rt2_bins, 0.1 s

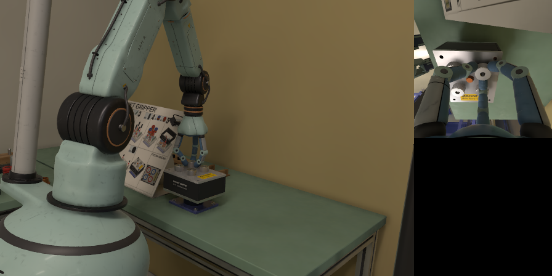R 390 132 124, 1 0 -100, 88 -48 0, 23, tips 0 -19 146, 16 8 146, -19 11 146. Base. Camera -477 -728 472, 72 66 -22, 68 -73 5

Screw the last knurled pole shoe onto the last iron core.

0 128 129 128 128 128 127 240 128 128 128 128 128 128 128 128 128 128 128 128
